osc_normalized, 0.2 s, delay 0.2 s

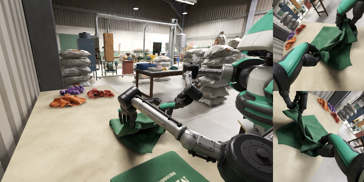R 461 42 909, 7 -3 -100, 93 -37 8, 3, tips 18 53 121, 21 72 125, 4 70 125, -13 65 121, -28 69 109. L 595 175 931, 3 -6 -100, -42 91 -6, 1, tips 17 -53 121, 21 -71 124, 4 -67 125, -12 -66 121, -28 -68 109. Base. Camera 411 680 1268, 29 -91 -29, -95 -31 1

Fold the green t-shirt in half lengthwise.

[-0.033, 0.015, -0.105, 0.000, 0.000, 0.000, 1.00, 0.000, 0.000, 0.000, 0.000, 0.000, 0.000, 0.000, 0.000, 0.000, 0.000, 0.000, 0.000, 0.000, 0.000, 0.000, -0.030, 0.001, -0.053, 0.000, 0.000, 0.000, 1.00, 0.000, 0.000, 0.000, 0.000, 0.000, 0.000, 0.000, 0.000, 0.000, 0.000, 0.000, 0.000, 0.000, 0.000, 0.000, 0.000, 0.000, 0.000]
